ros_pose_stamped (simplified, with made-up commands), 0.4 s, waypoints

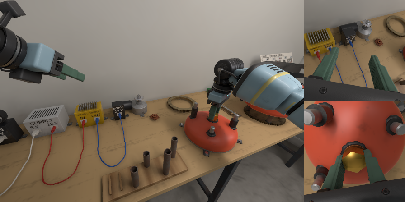R 680 -280 108, 0 0 -100, -67 74 0, 34. L 577 226 324, 76 -21 -61, -26 -97 1, 54. Base. Camera 245 -1 435, 86 -1 -50, -1 -100 0
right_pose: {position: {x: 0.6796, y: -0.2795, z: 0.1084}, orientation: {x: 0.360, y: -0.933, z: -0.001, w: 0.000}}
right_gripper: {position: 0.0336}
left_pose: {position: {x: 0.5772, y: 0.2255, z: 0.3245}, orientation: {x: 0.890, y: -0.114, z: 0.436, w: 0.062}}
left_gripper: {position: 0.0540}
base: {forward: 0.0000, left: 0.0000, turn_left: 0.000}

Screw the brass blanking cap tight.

right_pose: {position: {x: 0.6796, y: -0.2785, z: 0.1085}, orientation: {x: 0.364, y: -0.932, z: -0.001, w: 0.000}}
right_gripper: {position: 0.0506}
left_pose: {position: {x: 0.5772, y: 0.2259, z: 0.3245}, orientation: {x: 0.890, y: -0.114, z: 0.436, w: 0.062}}
base: {forward: 0.0001, left: 0.0003, turn_left: 0.000}
